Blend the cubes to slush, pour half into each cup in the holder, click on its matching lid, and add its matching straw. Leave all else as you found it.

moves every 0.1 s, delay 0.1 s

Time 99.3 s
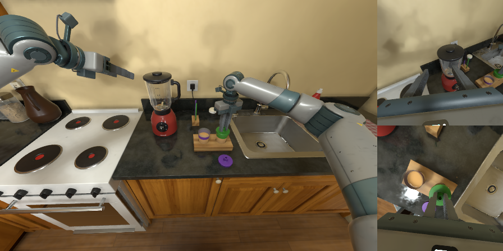C538 R545613384500600500593500536020e607557327 L429540387527550582595500469076e347543290 E500538

R501500499
R501501499
R501502498
R501502499
R501502499500500500526
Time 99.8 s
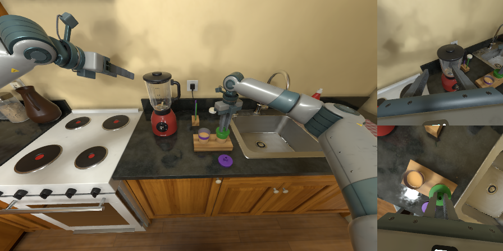C538 R545614384500600500593500537020e607558327 L429540387527550582595500469076e347543290 E500538

hold
hold
hold
R500499498
R501494498
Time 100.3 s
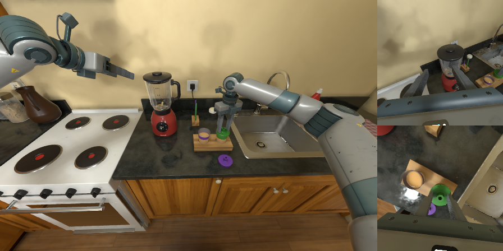C538 R545614384500600500593500537046e607558327 L429540387527550582595500469076e347543290 E500538

R501489496
R504482489
R507481479
R510489466e523494487
R510503454e528502483
